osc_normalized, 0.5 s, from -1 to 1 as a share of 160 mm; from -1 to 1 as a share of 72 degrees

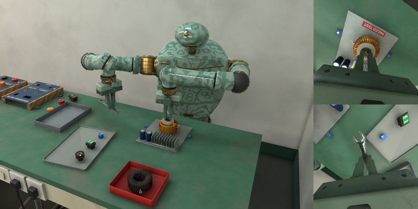R 500 -354 131, 0 0 -100, 77 -63 0, 13. L 477 -85 86, 1 -1 -100, 5 100 -1, 12. Base. Camera 1545 44 694, -88 -15 -45, -17 99 0

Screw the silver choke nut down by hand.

[0.000, 0.000, 0.000, 0.000, 0.000, 0.000, 1.00, -0.001, -0.005, -0.001, -0.003, -0.005, -0.806, 1.00, 0.000, 0.000, 0.000]
